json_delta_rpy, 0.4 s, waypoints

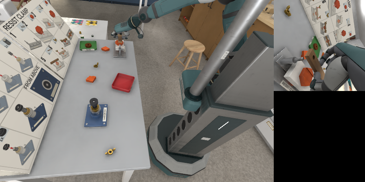R 281 612 101, 43 16 -89, -16 98 9, 10, tips 17 29 107, 19 63 108, 6 45 63. Base. Camera -518 457 539, 66 -1 -75, 12 -99 11

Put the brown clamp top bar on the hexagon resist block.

{"arm": {"position": {"x": -0.5, "y": 0.3, "z": -3.1}, "rotation": {"roll": 0.1, "pitch": 0.0, "yaw": 0.0}, "grip": 0.00, "thumb": {"thumb_x": 0.4, "thumb_y": 10.7, "thumb_z": -4.9}, "index": {"index_x": 0.6, "index_y": -13.0, "index_z": -6.6}, "middle": {"middle_x": 0.0, "middle_y": 0.0, "middle_z": -0.1}}, "base": {"forward": 0.1, "left": 0.0, "turn_left": 0.0}}
